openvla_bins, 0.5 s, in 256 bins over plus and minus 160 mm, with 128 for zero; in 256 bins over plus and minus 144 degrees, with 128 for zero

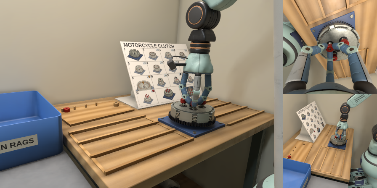R 167 22 637, -4 97 24, 21 -23 95, 15, tips 0 -15 147, 13 8 146, -13 8 146. Base. Camera 258, 4 -97 -24

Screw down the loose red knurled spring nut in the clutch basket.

128 128 128 126 179 141 0 128 128 128 128 128 128 127 127 128 128 128 128
